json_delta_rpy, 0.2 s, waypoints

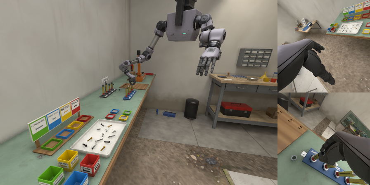R 334 -384 91, 0 0 -100, -53 85 1, 13, tips 15 33 124, 22 61 126, 5 60 125, -11 40 66, -27 38 59. L 592 425 353, 0 0 -100, -100 0 0, 96, tips 15 12 123, 26 -105 124, 5 -106 125, -16 -106 122, -40 -102 103. Base. Camera 1387 642 464, -72 -63 -31, -66 75 2

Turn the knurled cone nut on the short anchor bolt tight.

{"right": {"position": {"x": 0.1, "y": -0.8, "z": -1.0}, "rotation": {"roll": -0.4, "pitch": -0.1, "yaw": -17.0}, "grip": 0.00, "thumb": {"thumb_x": 1.6, "thumb_y": 13.4, "thumb_z": -4.4}, "index": {"index_x": -1.0, "index_y": -9.8, "index_z": -3.2}, "middle": {"middle_x": 0.0, "middle_y": -4.6, "middle_z": -2.0}, "ring": {"ring_x": 0.0, "ring_y": 0.0, "ring_z": -4.4}, "little": {"little_x": -0.1, "little_y": 0.0, "little_z": -4.5}}, "left": {"position": {"x": -0.1, "y": 0.2, "z": 0.2}}, "base": {"forward": -0.4, "left": -0.2, "turn_left": 0.0}}
